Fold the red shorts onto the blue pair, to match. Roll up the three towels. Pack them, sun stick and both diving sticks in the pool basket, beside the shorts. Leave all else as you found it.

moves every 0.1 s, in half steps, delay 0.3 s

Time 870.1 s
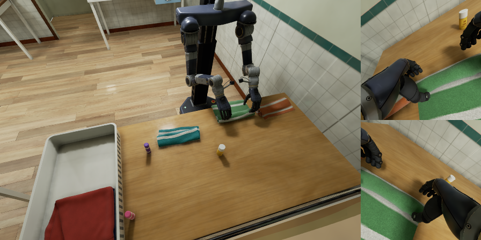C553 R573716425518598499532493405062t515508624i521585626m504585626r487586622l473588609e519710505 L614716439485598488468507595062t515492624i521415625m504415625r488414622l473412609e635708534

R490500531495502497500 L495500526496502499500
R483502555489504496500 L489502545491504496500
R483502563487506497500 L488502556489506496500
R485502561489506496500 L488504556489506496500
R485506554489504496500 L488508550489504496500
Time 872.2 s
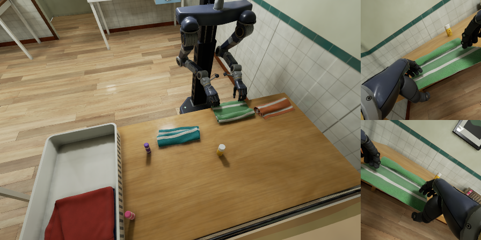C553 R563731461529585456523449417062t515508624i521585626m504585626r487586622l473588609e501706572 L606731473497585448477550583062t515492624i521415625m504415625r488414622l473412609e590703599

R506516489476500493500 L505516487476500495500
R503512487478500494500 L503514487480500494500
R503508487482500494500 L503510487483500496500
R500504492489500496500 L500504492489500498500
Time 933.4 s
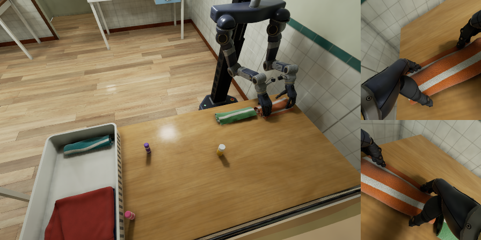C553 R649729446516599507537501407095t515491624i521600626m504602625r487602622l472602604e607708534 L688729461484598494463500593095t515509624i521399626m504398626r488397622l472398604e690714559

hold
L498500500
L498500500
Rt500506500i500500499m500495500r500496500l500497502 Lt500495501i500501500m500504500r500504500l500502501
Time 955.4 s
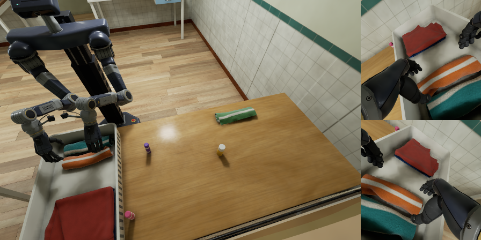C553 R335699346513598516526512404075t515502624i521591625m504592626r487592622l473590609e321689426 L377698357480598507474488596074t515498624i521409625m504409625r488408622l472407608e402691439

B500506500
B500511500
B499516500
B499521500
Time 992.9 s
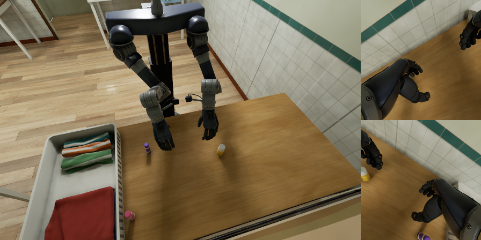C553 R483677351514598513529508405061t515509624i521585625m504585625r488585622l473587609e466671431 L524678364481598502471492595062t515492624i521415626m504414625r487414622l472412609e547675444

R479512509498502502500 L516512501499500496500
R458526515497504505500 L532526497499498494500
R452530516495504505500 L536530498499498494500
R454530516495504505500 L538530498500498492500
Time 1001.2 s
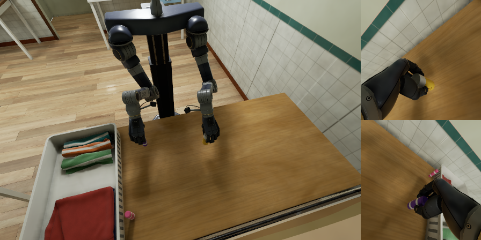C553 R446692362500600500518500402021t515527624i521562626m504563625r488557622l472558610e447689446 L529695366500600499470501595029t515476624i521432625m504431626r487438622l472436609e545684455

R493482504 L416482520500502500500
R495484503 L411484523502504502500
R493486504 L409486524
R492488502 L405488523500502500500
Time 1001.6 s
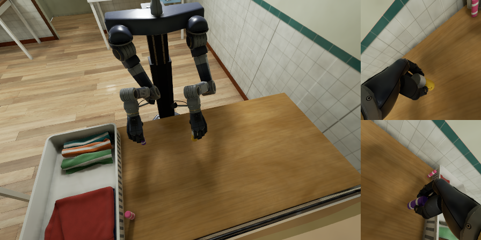C553 R444688362500600500518500402021t515527624i521562626m504563625r488557622l472558610e449688443 L511691370500600499471501596029t515476624i521432625m504431626r487438622l472436609e540683451

R493490504 L407490522500504500500e469486470
L442494515
R498496502
hold
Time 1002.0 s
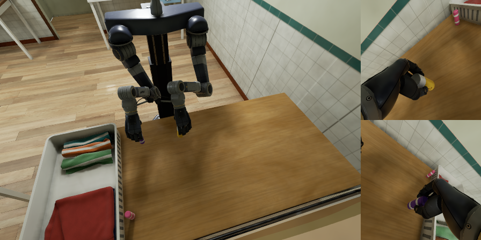C553 R443685363500600500518500402021t515527624i521562626m504563625r488557622l472558610e450687441 L490688375500600500474500597029t515476624i521432625m504431626r487438622l472436609e532680444

hold
hold
hold
hold
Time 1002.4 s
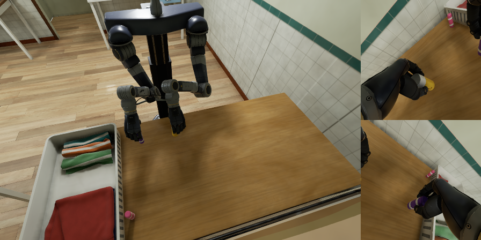C553 R443685363500600500518500402021t515527624i521562626m504563625r488557622l472558610e450687441 L488688375500600500474500597029t515476624i521432625m504431626r487438622l472436609e531680443

L501500504
Rt500513497m501496499
hold
L500498502
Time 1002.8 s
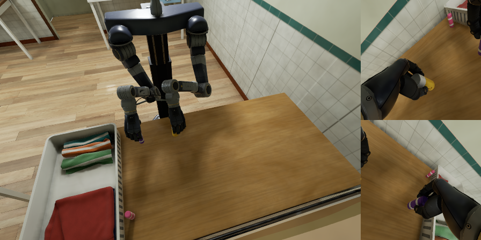C553 R442685363500600500518500402021t515527624i521562626m504563625r488557622l472558610e450687441 L488688375500600500474500597029t515476624i521432625m504431626r487438622l472436609e531680444

hold
B500498500
Lt502487497i500508498 B502492500
B504484500
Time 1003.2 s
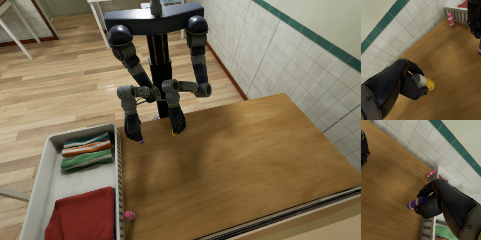C553 R442685363500600500518500402021t515527624i521562626m504563625r488557622l472558610e450687441 L488688375500600500474500597029t515476624i521432625m504431626r487438622l472436609e532680444

B506475500
B507467500
B509460499
B510453499
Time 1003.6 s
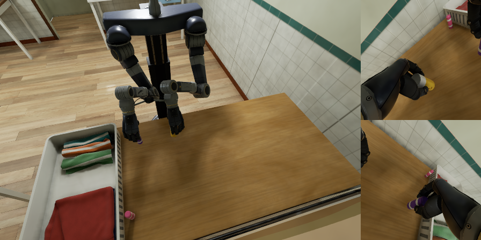C553 R437685360500600500518500402021t515527624i521562626m504563625r488557622l472558610e444687438 L483688373500600500474500597029t516476624i521432625m504432626r487438622l472436609e526680440

B512448500
B513443500
Rt502514496 B514439499
B514437499
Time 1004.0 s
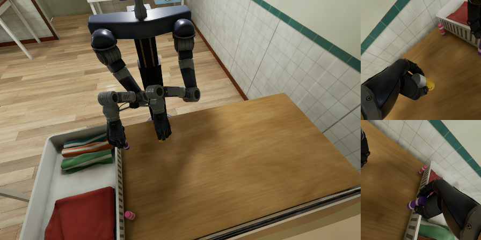C553 R418685350500600500518500402021t515527624i521562626m504563625r488557622l472558610e425687428 L464688363500600500474500597029t516476624i521432625m504432626r487438622l472436609e507680431

B515435500
B515434500
B515435500
Lt500487497m500506498 B514437499
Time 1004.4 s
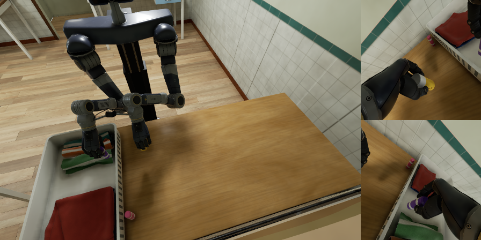C553 R392685336500600500518500402021t515527624i521562626m504563625r488557622l472558610e400687414 L438688349500600500474500597029t516476624i521432625m504432626r487438622l472436609e482680417

B513439499
B513443500
B512448500
B510454499
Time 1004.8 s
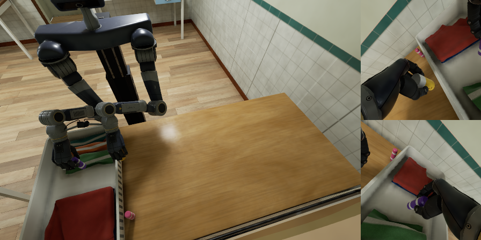C553 R366685323500600500517500402021t515527624i521562626m504563625r488557622l472558610e374687401 L412688335500600500475500597029t516476624i521432625m504432626r487438622l472436609e456680403

B509461499
B508468500
B505476500
B503484500
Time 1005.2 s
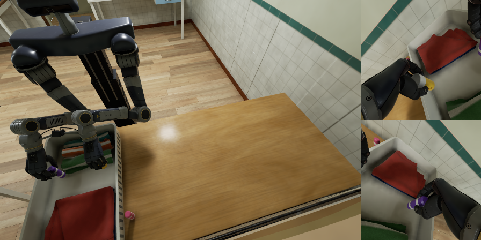C553 R347685312500600500517500402021t515527624i521562626m504563625r488557622l472558610e355687391 L393688325500600500475500597029t516476624i521432625m504432626r487438622l472436609e437680393

B502493500
hold
hold
hold
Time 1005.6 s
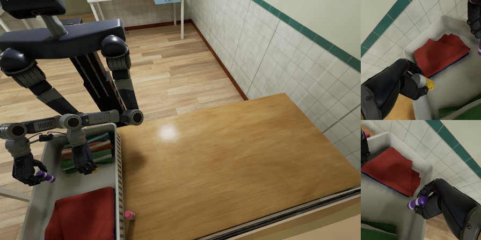C553 R340685309500600500517500402021t515527624i521562626m504563625r488557622l472558610e348687387 L386688321500600500475500597029t516476624i521432625m504432626r487438622l472436609e430680390

hold
hold
hold
hold
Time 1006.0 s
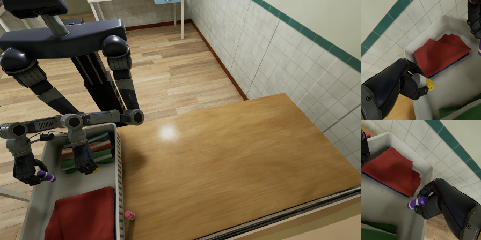C553 R341685309500600500517500402021t515527624i521562626m504563625r488557622l472558610e348687387 L387688322500600500475500597029t516476624i521432625m504432626r487438622l472436609e430680390

hold
R500528500 L502530500
R499560496 L502560498
R499568496 L500566498500498500500
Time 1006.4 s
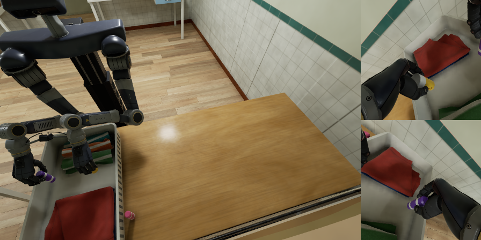C553 R340685309500600500517500402021t515527624i521562626m504563625r488557622l472558610e348687387 L386688322500600500475500597029t516476624i521432625m504432626r487438622l472436609e430680390

R500560498 L500558498
R500552500 L500554500t499487497
R500546500 L502548502
R500540500500498500500 L502540502
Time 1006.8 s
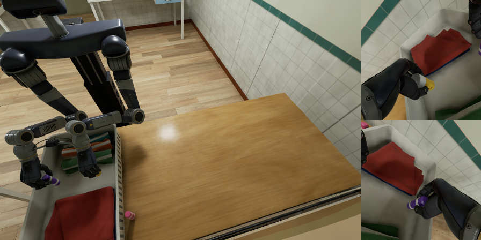C553 R340699308500600500517500402021t515527624i521562626m504563625r488557622l472558610e341692395 L386702321500600500474500597029t516476624i521432625m504432626r487438622l472436609e430685396

R500534502 L500534502
R500530502t503514497m500495498 L498530502
R498526502 L498526502
R498520502 L500520502
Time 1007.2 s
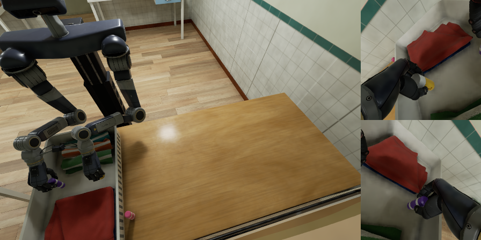C553 R340708307500600500518500402021t515527624i521562626m504563625r488557622l472558610e336694400 L387712320500600500474500597029t515476624i521432625m504431626r487438622l472436609e430687401

R500514502 L500514502
R500508502 L500508502
hold
hold
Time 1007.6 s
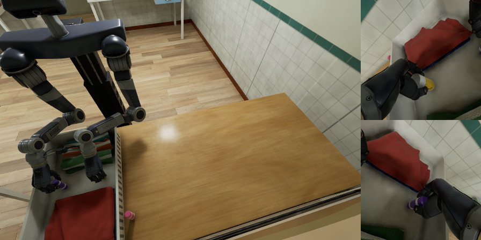C553 R340714307500600500518500402021t516527625i521562626m504563625r488557622l472558610e333695402 L387717320500600500474500597029t515476624i521432625m504431626r487438622l472436609e429688403

Rt500514496
hold
hold
R503496503 Lt501487497
hold
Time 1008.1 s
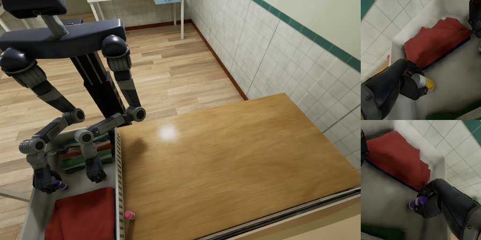C553 R340714307500600500518500402021t516527624i521562626m504563625r488557622l472558610e333695403 L387717320500600500474500597029t515476624i521432625m504431626r487438622l472436609e429689403

hold
hold
hold
R500502500 L500500502
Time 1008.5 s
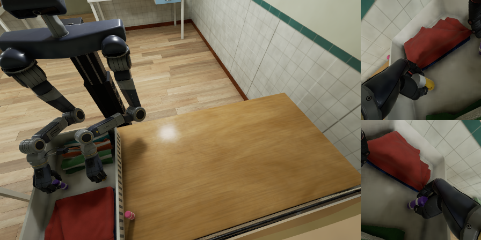C553 R340714308500600500518500402021t516527624i521562626m504563625r488557622l472558610e333695403 L387717320500600500474500597029t515476624i521432625m504431626r487438622l472436609e429689403

R500504500 L500502502500498500500
R498502502 L500504502
R498502502 L500504502
R498504502 L500504502
R500504502 L500502502
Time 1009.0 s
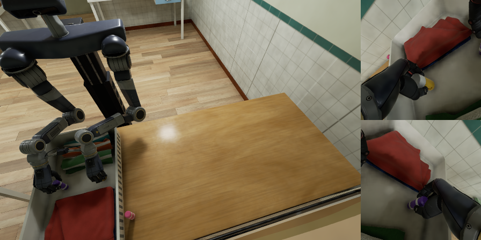C553 R340715307500600500518500402021t516527624i521562626m504563625r488557622l472558610e332695403 L387718320500600500473500596029t515476624i521432625m504431626r487438622l472436609e429689403

R500502502 L498502502498500500500
R500502502 L498504502
R498506502 L500504500t502487497
L500504500
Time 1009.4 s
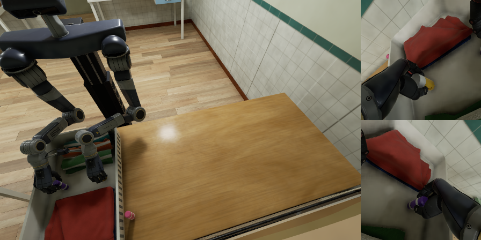C553 R340715307500600500518500402021t516527624i521562626m504563625r488557622l472558610e332695403 L386719320500600500473500596029t515476624i521433625m504432626r487438622l472436609e429689404

R500498502 L500498502
hold
hold
hold
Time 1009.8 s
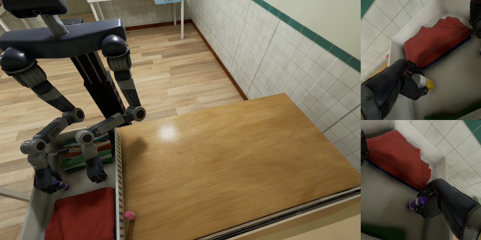C553 R340715307500600500518500402021t516527624i521562626m504563625r488557622l472558610e332695403 L386719320500600500473500596029t515476624i521433625m504432625r487438622l472436609e429689404

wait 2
Rt500508498i500494498m500498499 Lt500492499i500504499m500503499
R500500502t500501500i500499500m500499500 L500500502t500499500i500501500m500501500
Rt500499500i500501500m500501500r500502500l500502500 Lt500501500i500499500m500499500r500498500l500498500
Rt500498500i500503500m500503500r500503500l500503500 Lt500502500i500497500m500497500r500497500l500497500
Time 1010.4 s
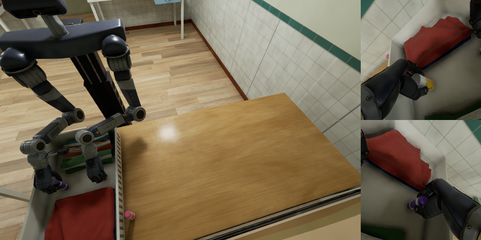C553 R340715307500600500518500402021t516527624i521562626m504563625r488557622l472558610e332695403 L387719320500600500473500596029t516476624i521433625m504432625r487438622l472436609e429689404

Rt500497500i500504500m500504500r500504500l500505500 Lt500503500i500496500m500496500r500496500l500496500
Rt500494500i500510500m500508500r500509500l500510500 Lt500507500i500492500m500492500r500490500l500490500
Rt500489500i500515500m500513500r500520500l500518500 Lt500509500i500490500m500490500r500487500l500485500
Rt500492500i500511499l501514500
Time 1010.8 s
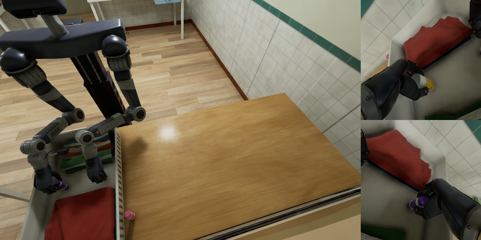C553 R340716307500600500518500402027t515524624i521565626m504566625r488560622l472561610e332695403 L387719320500600500473500596035t516479624i521430625m504429626r487435622l472433609e429689404

Rr500510500l500511499 Lt500503500r500491500l500492500
Rr500503500
Li500499500
Rl500501500
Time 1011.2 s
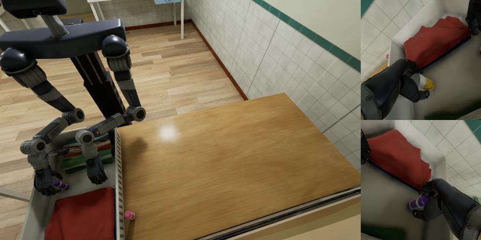C553 R340716307500600500518500402049t515515624i521579625m504578625r488579622l473579609e332695403 L387719320500600500473500596053t515488624i521420625m504419626r487421622l472418609e429689404

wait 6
R500486502 L500486502
R500474502 L500474502
R500470502498500500500 L498472502
R498470502 L498472502
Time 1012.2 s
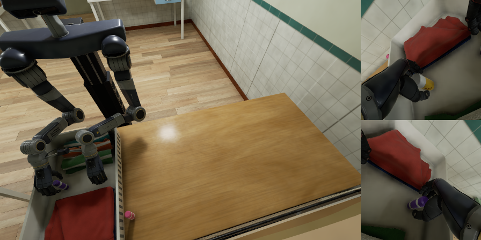C553 R340715307500600500518500402050t515514624i521579625m504579625r488579622l472581609e332695403 L387719320500600500473500596053t515488624i521419625m504419626r487418622l472416609e429689404

R498468502 L500470502
R501470504 L500472502
R501470504 L500472502502500500500
R500470502 L500470500
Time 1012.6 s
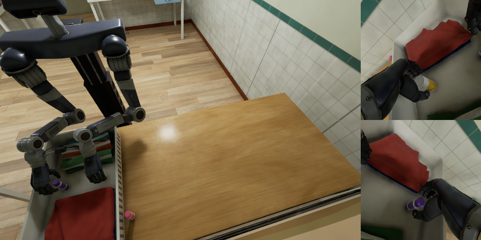C553 R340709307500600499518499402050t515514624i521579625m504579625r488579622l472581609e335694400 L386712320500600499473500596053t515488624i521419625m504419626r487418622l472416609e429688401

R500470502 L500470502
R498472502 L498474502
R500482502 L498484502
hold
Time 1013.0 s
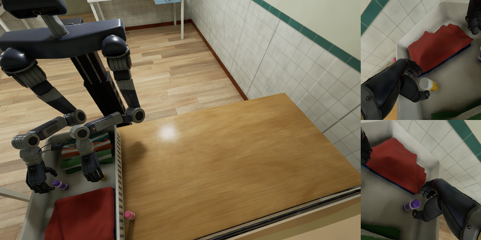C553 R340702307500600499518499402050t515514624i521579625m504579625r488579622l472581609e338693397 L386706320500600500473500596053t515488624i521419625m504419626r487418622l472416609e429686398

L500498502
hold
hold
hold
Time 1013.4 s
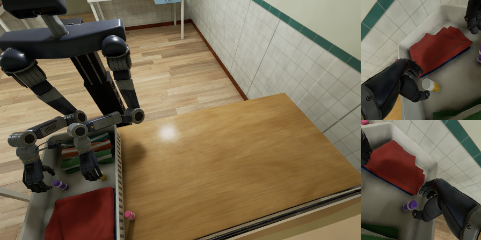C553 R340699308500600499518499402050t515514624i521579625m504579625r488579622l472581609e339692396 L386703320500600500473500596053t515488624i521419625m504419626r487418622l472416609e429685397

R486480511498502498500 L515478484500498500500t500496500i499502500m500501500r500502500l500502500
R474460520497502497500 L532458468500496500500t500492499i499504500m500502499
R469456525497500495500 L539456461498496500500t500497500i500501500
R469460525495498495500 L542464460500496500500t500502500m500501500
R469466527495500495500 L544476460500494500500
R469472527497500497500 L548488457498494498500
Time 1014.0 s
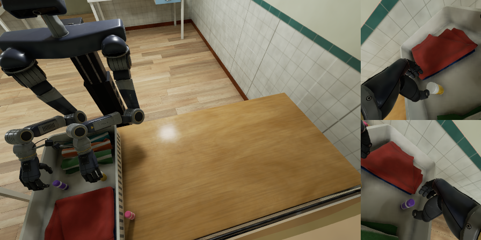C553 R336694310502600498517498402050t515514624i521579625m504579625r488579622l472581609e340692394 L391698315500600500471500596046t515482624i521422625m504420625r487420622l472418609e430682392

R468476530495500497500 L551494454498496498500e520480481
R468476530493500495500 L557496451500496500500
R468480532495500495500 L560498448500494500500
R468482532495500495500e496500501 L562498448498494500500
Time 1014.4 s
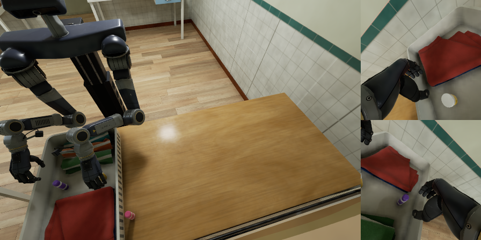C553 R329687315505600494518493402050t515514624i521579625m504579625r488579622l472581609e338692394 L401693305500600500468500595050t515485624i521421625m504421625r487420622l472418609e434677387

R468482532493500497500 L563498450498494500500
R470484533495498497500 L561498450
R470486531495500495500 L555498453498496500500
R471488529495500495500 L550498458498494500500
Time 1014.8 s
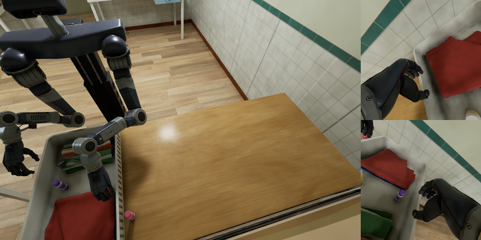C553 R322683322509599489517487402050t515514624i521579625m504579625r488579622l472581609e336693395 L415693293500600500464500593050t515486624i521421625m504421625r487420622l472418609e437672383

R475490526495500497500 L543502464
R479490525493500497500 L538506467500496498500
R481490525493500497500 L532512470500496498500
R480492523495500497500 L529516471498496500500
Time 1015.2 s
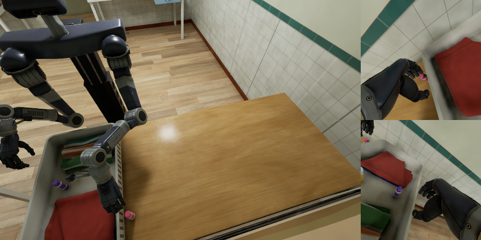C553 R316680328512598485517483403050t515514624i521579625m504579625r488579622l472581609e333694396 L427693283500600500461500592050t515486624i521421625m504421625r487420622l472418609e439666379

R484494520495498497500 L527522474
R488494519495500497500 L524522478498498498500
R493496514498500498500 L514512489498498498500
hold
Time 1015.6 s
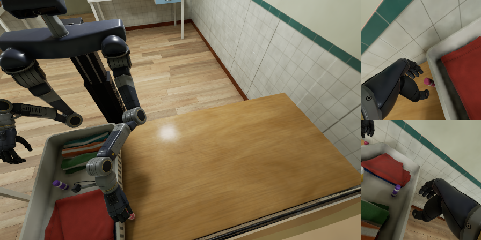C553 R312678332514597480517478404050t515514624i521579625m504579625r488579622l472581609e331695398 L434697276500600500458500591050t515486624i521421625m504421625r487420622l472418609e438662375

hold
L499500504500500500500
hold
hold
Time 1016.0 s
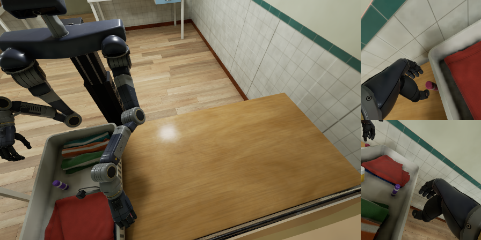C553 R310677334515597478517476404050t515514624i521579625m504579625r488579622l472581609e330695399 L436699273500600500457500591050t515486624i521421625m504421625r487420622l472418609e438661374

L501510504500508500500t500497500i500502500m500501500r500502500l501501500
L499520504500516500500t500492500i500504500m500502500
L499524506500520500500t500498500i500501500m500501500
L501522506500518500500t500502500
L501522504500512502500
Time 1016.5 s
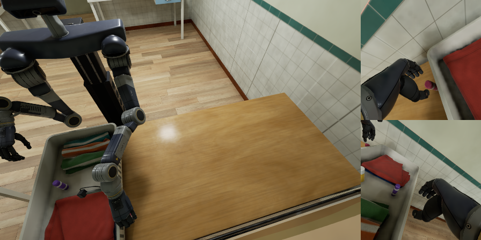C553 R310677334515597479517476404050t515514624i521579625m504579625r488579622l472581609e330695399 L436702274500600500463500593046t515483624i521422625m504422625r487421622l473419609e438662376

L500522502500508502500
L500522502
L498520502
L499520504
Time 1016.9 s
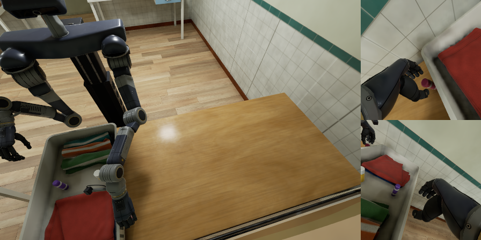C553 R310677334515597479517476404050t515514624i521579625m504579625r488579622l472581609e330695399 L436707274500600501473499596047t515484624i521422625m504422625r487422622l473419609e439664377

L501520504
L500520502
L498516502
L498508502
